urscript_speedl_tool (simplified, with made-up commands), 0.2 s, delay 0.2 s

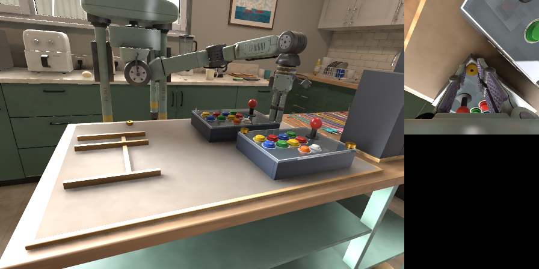R 289 215 765, 0 100 0, -48 0 -88, 23. Base. Camera 305, 3 38 93, 100 -8 0

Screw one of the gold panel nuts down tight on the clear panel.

speedl(in_tool([0.000, 0.000, 0.000, 0.02, -0.02, 2.21]), a=5)
rq_move(227)
set_base([0.000, 0.000, 0.00])
